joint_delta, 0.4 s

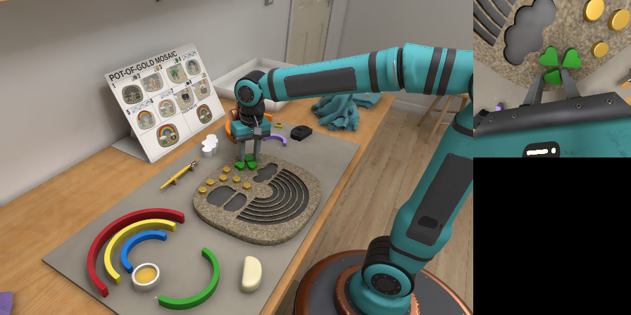R joints -20 -10 120 0 70 39, 508 168 47, 0 1 -100, 33 94 1, 36. Camera -124 783 645, 61 -55 -57, -65 -76 2

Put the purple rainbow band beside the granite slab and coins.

R585494470501538284500
